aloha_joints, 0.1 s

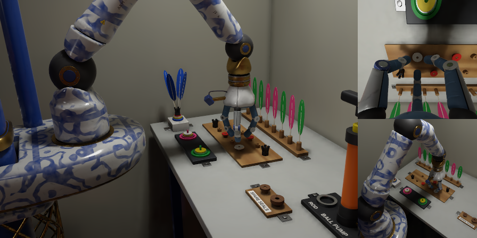R joints 16 34 8 111 -8 36 -56, 488 -75 61, 0 -1 -100, 61 80 -1, 32, tips 0 -25 147, 21 12 147, -20 12 146. Torso joints 533. Base. Camera -19 -911 475, 34 88 -35, 92 -38 -6
[0.275, 0.589, 0.132, 1.933, -0.136, 0.631, -0.975, 0.23, 0.000, -0.025, 0.147, 0.021, 0.012, 0.147, -0.020, 0.012, 0.146, 0.533, 0.000, 0.000, 0.000]

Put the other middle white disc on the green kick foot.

[0.273, 0.603, 0.129, 1.937, -0.139, 0.614, -0.972, 0.23, 0.000, -0.024, 0.147, 0.021, 0.013, 0.147, -0.021, 0.012, 0.146, 0.533, 0.000, 0.000, 0.000]
